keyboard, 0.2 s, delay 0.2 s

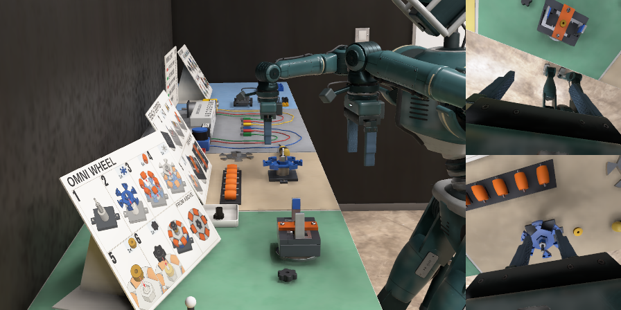R 101 480 2072, -1 100 1, 2 -1 100, 47. L 270 366 1423, 0 100 0, -12 0 99, 110. Base. Camera 1454, 0 25 97, 100 2 0

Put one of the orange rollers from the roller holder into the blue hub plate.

R> a37 f23 w12 j1
